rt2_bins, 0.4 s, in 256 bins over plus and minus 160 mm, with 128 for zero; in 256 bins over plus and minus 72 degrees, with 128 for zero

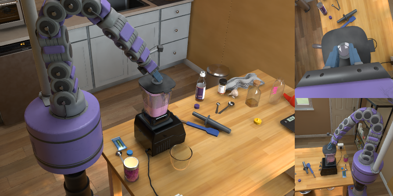R 441 -107 436, 54 3 -84, 5 -100 0, 30. Base. Camera -203 -1202 1241, 38 71 -59, 88 -47 1

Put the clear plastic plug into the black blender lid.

0 128 128 127 128 128 128 255 128 128 128
